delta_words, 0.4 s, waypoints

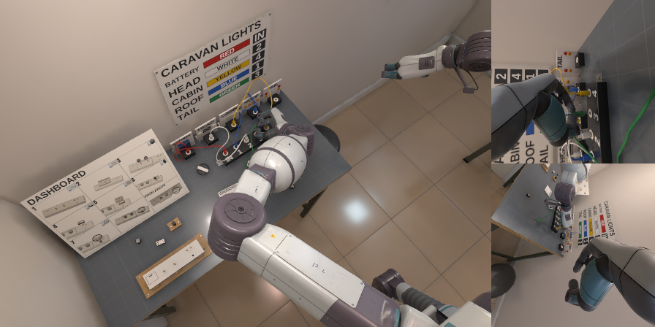R 504 823 695, -7 82 57, -99 0 -13, 8, tips 24 38 133, 26 79 135, 9 55 93. L 43 1041 610, -77 63 11, -11 4 -99, 0, tips 25 -43 134, 28 -67 137, 9 -56 79. Base. Camera 1911, 0 92 40, 100 0 0

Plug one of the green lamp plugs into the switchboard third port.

R right 0 close 1i500501500m500500500 L near 1 tipaway 1t500490495i501511493m500500500 B500500500
